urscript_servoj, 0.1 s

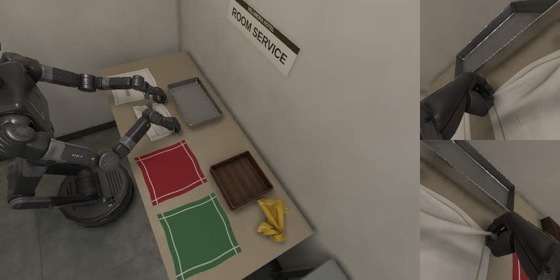R joints 46 13 -39 71 15 -68 33, 626 -127 812, 2 1 -100, 100 0 2, 0, tips 17 47 118, 21 59 123, 4 61 123, -12 63 122, -28 65 109. L joints 47 11 -39 68 14 -67 33, 634 112 812, 2 0 -100, -100 0 -2, 0, tips 16 -48 118, 21 -59 123, 4 -60 122, -13 -63 122, -27 -65 110. Torso joints 306. Base. Camera 403 -901 1875, 31 47 -82, 89 -45 8
servoj([0.7955, 0.2312, -0.6726, 1.2445, 0.2654, -1.1886, 0.5752]) # right
rq_move(255) # right
set_thumb([0.017, 0.047, 0.118]) # right
set_index([0.021, 0.059, 0.123]) # right
set_middle([0.004, 0.061, 0.123]) # right
set_ring([-0.012, 0.063, 0.122]) # right
set_little([-0.028, 0.065, 0.109]) # right
servoj([0.8270, 0.1891, -0.6893, 1.1811, 0.2478, -1.1746, 0.5801]) # left
rq_move(255) # left
set_thumb([0.016, -0.048, 0.118]) # left
set_index([0.021, -0.059, 0.123]) # left
set_middle([0.004, -0.060, 0.122]) # left
set_ring([-0.013, -0.063, 0.122]) # left
set_little([-0.027, -0.065, 0.110]) # left
set_torso([0.306])
set_base([0.000, 0.000, 0.0000])

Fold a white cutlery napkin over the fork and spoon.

servoj([0.7882, 0.2333, -0.6737, 1.2444, 0.2656, -1.1872, 0.5755]) # right
rq_move(254) # right
set_thumb([0.018, 0.058, 0.113]) # right
set_index([0.020, 0.048, 0.120]) # right
set_middle([0.004, 0.057, 0.122]) # right
set_ring([-0.012, 0.059, 0.122]) # right
set_little([-0.028, 0.061, 0.109]) # right
servoj([0.8201, 0.1897, -0.6913, 1.1809, 0.2462, -1.1743, 0.5818]) # left
set_thumb([0.018, -0.057, 0.114]) # left
set_index([0.020, -0.049, 0.120]) # left
set_middle([0.004, -0.057, 0.122]) # left
set_ring([-0.013, -0.060, 0.122]) # left
set_little([-0.027, -0.061, 0.110]) # left
